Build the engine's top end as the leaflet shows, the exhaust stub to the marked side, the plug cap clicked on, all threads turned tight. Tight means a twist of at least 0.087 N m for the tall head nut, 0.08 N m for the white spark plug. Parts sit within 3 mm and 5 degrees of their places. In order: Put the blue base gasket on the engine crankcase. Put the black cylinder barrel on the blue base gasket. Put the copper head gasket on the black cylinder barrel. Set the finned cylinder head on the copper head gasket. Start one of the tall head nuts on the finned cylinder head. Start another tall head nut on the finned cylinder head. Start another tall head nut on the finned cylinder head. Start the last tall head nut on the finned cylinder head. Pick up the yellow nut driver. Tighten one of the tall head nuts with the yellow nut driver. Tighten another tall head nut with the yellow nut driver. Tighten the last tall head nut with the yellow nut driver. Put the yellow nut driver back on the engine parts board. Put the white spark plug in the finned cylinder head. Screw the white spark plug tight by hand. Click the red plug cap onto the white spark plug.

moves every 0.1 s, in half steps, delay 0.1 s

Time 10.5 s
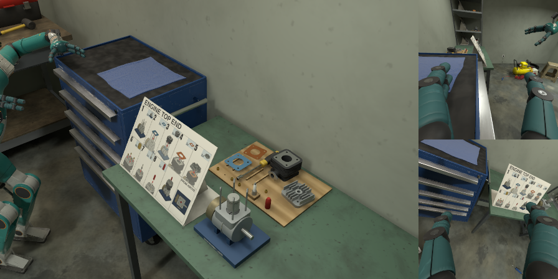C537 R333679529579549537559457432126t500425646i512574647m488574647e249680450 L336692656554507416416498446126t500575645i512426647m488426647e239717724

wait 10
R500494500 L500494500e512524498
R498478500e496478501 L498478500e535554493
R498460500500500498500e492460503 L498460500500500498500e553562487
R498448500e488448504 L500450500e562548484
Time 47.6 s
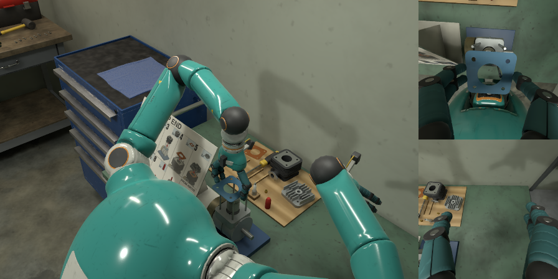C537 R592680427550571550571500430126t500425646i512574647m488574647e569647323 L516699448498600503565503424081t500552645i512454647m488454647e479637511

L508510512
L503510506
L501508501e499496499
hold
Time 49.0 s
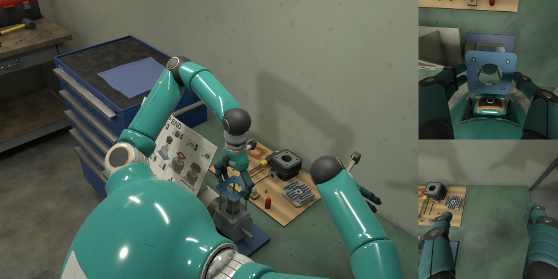C537 R592680427550571550571500430126t500425646i512574647m488574647e569647323 L518702451500600502564502423081t500552645i512454647m488454647e478639513

L500508500
L500508500
hold
L500502500
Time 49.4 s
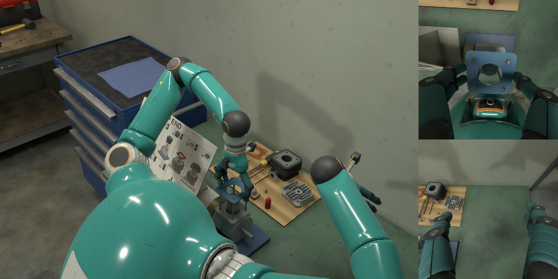C537 R592680427550571550571500430126t500425646i512574647m488574647e569647323 L518704451500600502564502423081t500552645i512454647m488454647e478639513

hold
hold
L500508500
L500518500
L501532499
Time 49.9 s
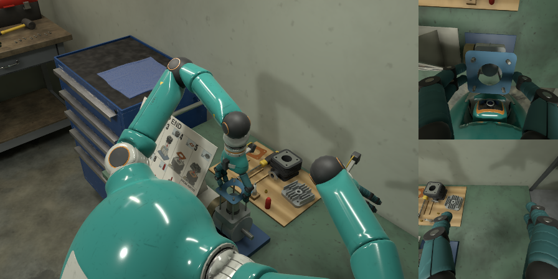C537 R592680427550571550571500430126t500425646i512574647m488574647e569647323 L518705451500600502564502423081t500552645i512454647m488454647e479640514

L500544497
L499552499
L500554500499498501500
L501552499e517518499
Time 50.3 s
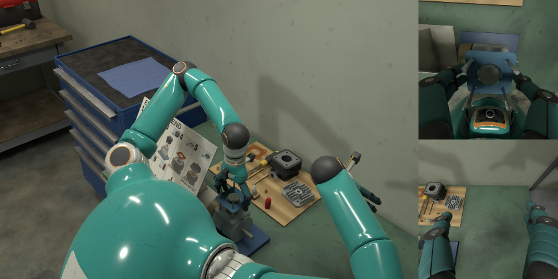C537 R592680427550571550571500430126t500425646i512574647m488574647e569647323 L518715451500600502564502423081t500552645i512454647m488454647e482643514

L500548497500500500500
L500536497
L499524499
L500512500
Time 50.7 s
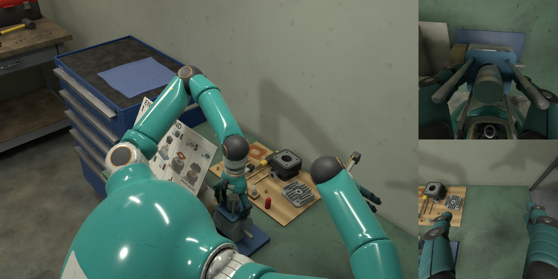C537 R592680427550571550571500430126t500425646i512574647m488574647e569647323 L518724450499600502564502424081t500551645i512454647m488454647e485647514

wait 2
Lt500497500i500503500m500503500
Lt500499500i500501500m500501500
Lt500501500i500499500m500499500
Lt500502500i500498500m500498500
Lt500504500i500496500m500497500
Lt500505500i500495500m500495500
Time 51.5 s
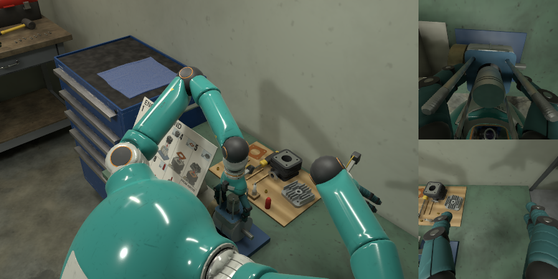C537 R592680427550571550571500430126t500425646i512574647m488574647e569647323 L518725450499600502564502424084t500553645i512452647m488452647e485648515

Lt500505500i500492500m500492500
Lt500503500
Lt500501500
hold
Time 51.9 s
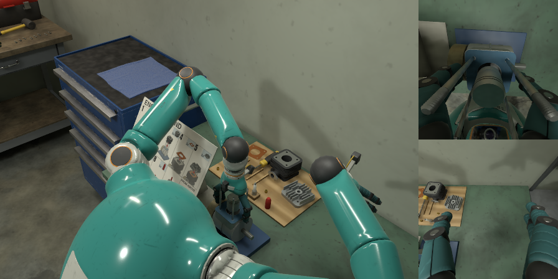C537 R592680427550571550571500430126t500425646i512574647m488574647e569647323 L518725450499600502564502424096t500558645i512445647m488445647e485648515

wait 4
L500486500
L500468500
L499440499
L499416499
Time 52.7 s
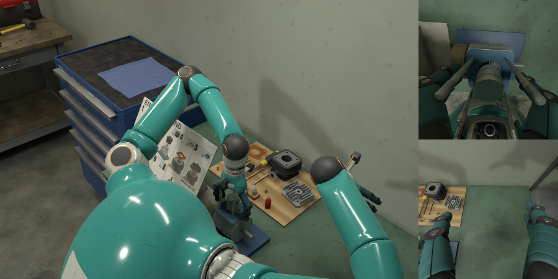C537 R592680427550571550571500430126t500425646i512574647m488574647e569647323 L518722450499600502564502424097t500558645i512444647m488444647e484647515

L501400501e470458489
L508398510501500501500t500503500i500497500m500497500e471458487
L521410530503500503500t500507500i500493500m500493500
L539428552504502504500
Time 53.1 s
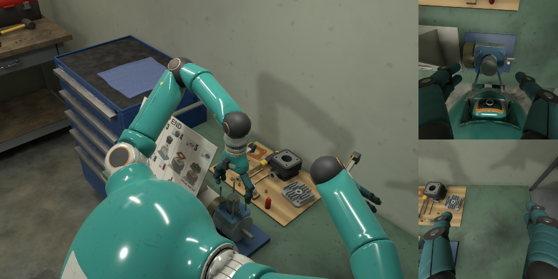C537 R592680427550571550571500430126t500425646i512574647m488574647e569647323 L518702451499600502565502424098t500559645i512443647m488443647e478639513

L554458571507502504500
L562484581510502504500t500501500m500498500
L565504583512502505500e517516502
L565512583510502504500e518516501
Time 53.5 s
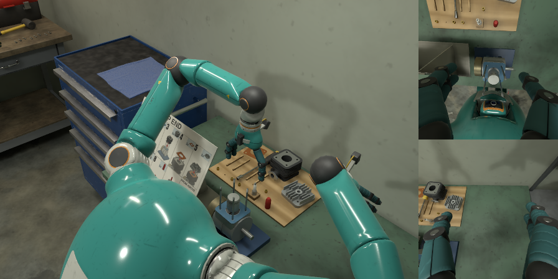C537 R592680427550571550571500430126t500425646i512574647m488574647e569647323 L529692465497600507563507423110t500565645i512437647m488437647e478639514

L563522582511502502500
L563532582511502502500
L563540579511502502500
L560546576511502502500
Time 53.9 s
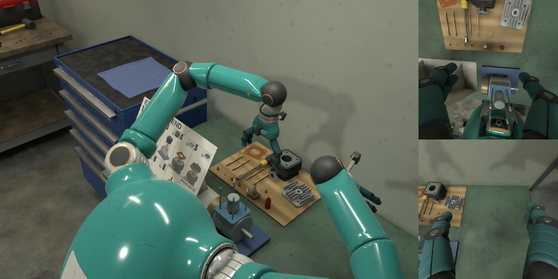C537 R592680427550571550571500430126t500425646i512574647m488574647e569647323 L543696482494599514562514423111t500565645i512437647m488436647e483644514

L559548575511504502500
L559548575511504502500
L560548576511502502500
L560548576511502502500
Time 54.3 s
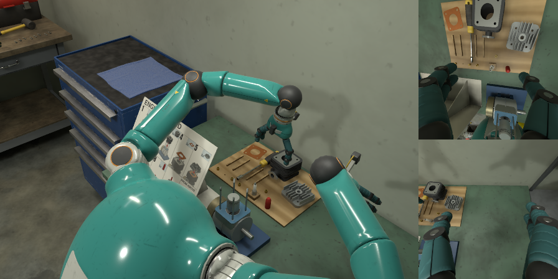C537 R592680427550571550571499430126t500425646i512574647m488574647e569647323 L556706499492597521560522423111t500565645i512437647m488436647e490652513

L562548575510502501500
L560548574510504501500
L556552569510504501500
L550552558510502501500
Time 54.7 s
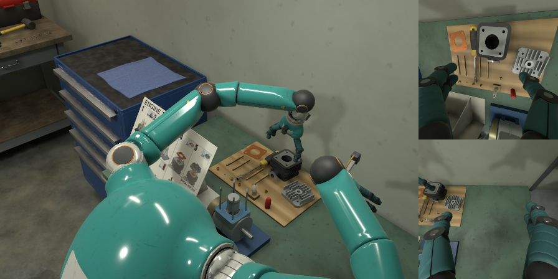C537 R592680427550571550571499430126t500425646i512574647m488574647e569647323 L569716515490596527558528423111t500565645i512437647m488436647e500661508

L533544535
L515534513
L503520503
hold
